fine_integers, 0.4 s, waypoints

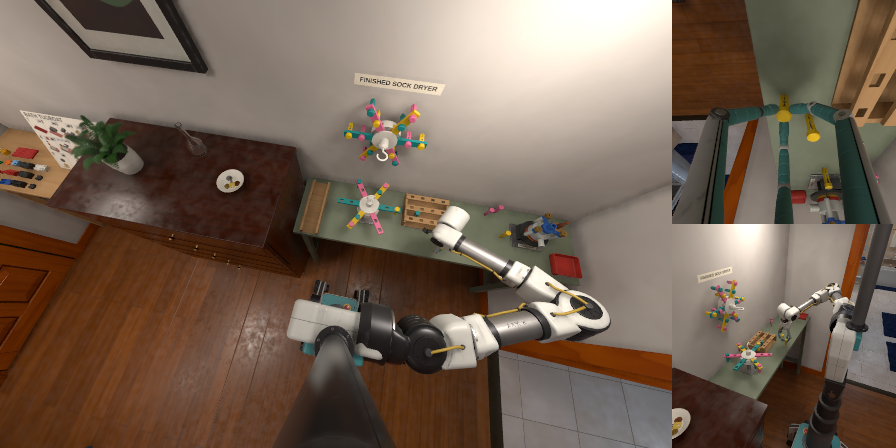R 426 -410 859, -1 -28 -96, 85 -51 14, 18, tips 0 -15 199, 13 8 199, -13 8 199. Base. Camera 62 1 1853, 35 8 -93, 21 -98 -1
42614,-40989,85933,25265,14089,-2074,1767,0,-1528,19873,1282,777,19910,-1330,785,19920,0,0,0

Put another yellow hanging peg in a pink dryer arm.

42925,-40639,87278,25399,13858,-1989,268,0,355,19214,-1158,-713,18852,1051,-648,18881,12,-3,1
